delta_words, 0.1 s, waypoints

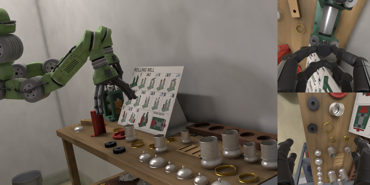R -131 246 1329, 20 98 -5, 84 -14 52, 126, tips 18 -74 147, 18 74 147, -18 74 147, -18 -74 147. L -163 226 1837, 7 99 -7, 73 0 68, 24, tips 19 21 145, 18 -19 146, -18 -4 145, -18 5 145. Base. Camera 430, -3 16 99, 98 17 0

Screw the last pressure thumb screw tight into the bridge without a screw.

R away 1 tipaway 0i500500500m500500500r500500500 L left 8 up 1 near 3 cw 28 close 14t500467482i498548469m500542464r500457464 B500500500
